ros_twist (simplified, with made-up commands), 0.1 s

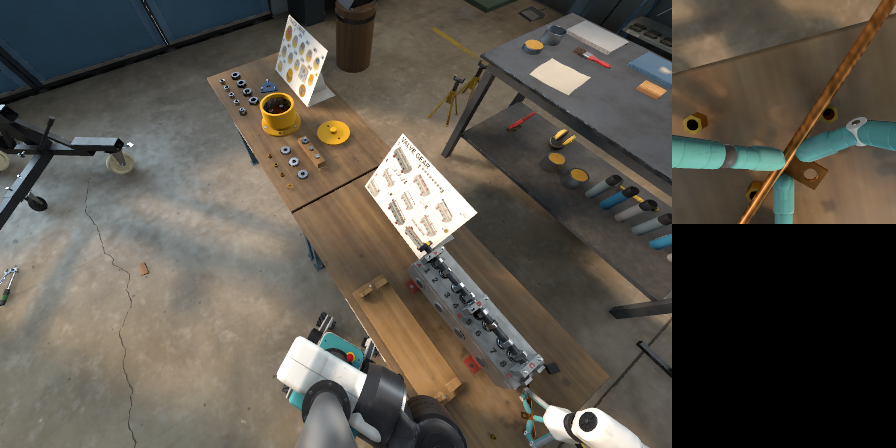R 202 -615 -3, -5 -7 -100, -26 96 -5, 13, tips 0 -6 166, 15 8 167, -14 8 167. Base. Camera 91 16 1009, 39 21 -89, 46 -89 -1

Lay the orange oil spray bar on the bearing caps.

twist: {linear: {x: -0.078, y: 0.001, z: 0.002}, angular: {x: 0.00, y: 0.00, z: 0.00}}
gripper: {position: 0.013}
thumb: {thumb_x: 0.000, thumb_y: 0.000, thumb_z: 0.000}
index: {index_x: 0.000, index_y: 0.000, index_z: 0.000}
middle: {middle_x: 0.000, middle_y: 0.000, middle_z: 0.000}
cmd_vel: {linear: {x: 0.000, y: 0.000}, angular: {z: 0.00}}
